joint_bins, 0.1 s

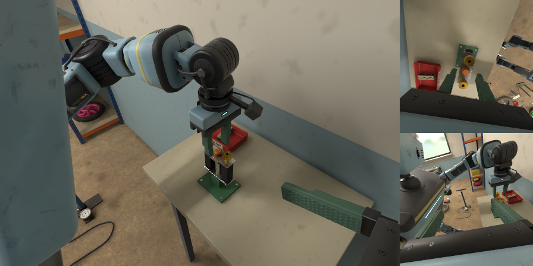R joints 88 33 -10 114 -55 89 -19, 390 -138 325, -20 94 -29, 98 21 0, 110. L joints 138 28 -92 93 -74 96 -16, 520 118 163, 1 0 -100, -99 -15 0, 45. Torso joints 366. Base. Camera 303 -190 541, 37 65 -67, 84 -54 -7

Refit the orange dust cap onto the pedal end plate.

128 128 128 128 128 128 128 255 132 131 131 134 127 128 131 139 128 128 128 128
